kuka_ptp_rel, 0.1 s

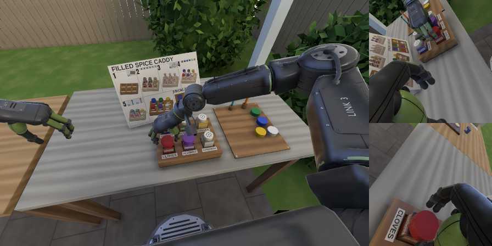R joints 100 30 -115 108 101 -32 -13, 411 0 100, 0 -1 -100, 13 99 -1, 60, tips 15 9 124, 24 85 125, 6 84 125, -10 41 66, -22 39 60. L joints 76 76 -64 98 120 -82 -57, 412 333 211, -1 0 -100, -17 99 0, 61, tips 15 -9 125, 24 -85 126, 6 -85 125, -10 -40 66, -21 -39 60. Torso joints 451. Base. Head -11 50. Camera 98 -12 568, 63 -12 -77, -19 -98 0

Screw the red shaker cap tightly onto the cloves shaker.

R: PTP_REL {A1 -3.12, A2 -0.29, A3 4.93, A4 -2.33, A5 2.98, A6 -5.87, A7 -9.02}
L: PTP_REL {A1 0.42, A2 -0.04, A3 0.21, A4 -0.11, A5 0.14, A6 -0.51, A7 0.26}
L: GRIP(61.1)
SET_torso({t1 -3.8})
